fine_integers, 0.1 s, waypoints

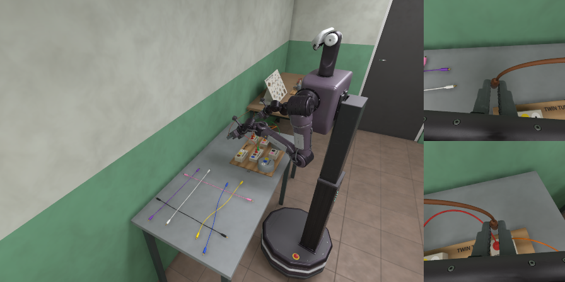R 527 -163 239, 73 0 -68, 0 -100 0, 11. L 525 164 240, 73 0 -69, -1 -100 -1, 11. Base. Camera -258 1231 1095, 55 -62 -56, -77 -64 -4
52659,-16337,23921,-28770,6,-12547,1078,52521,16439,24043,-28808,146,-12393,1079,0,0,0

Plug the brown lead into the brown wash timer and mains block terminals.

52684,-16418,23887,-28870,-122,-12527,523,52447,16516,24065,-28826,236,-12353,567,1996,-2409,-74
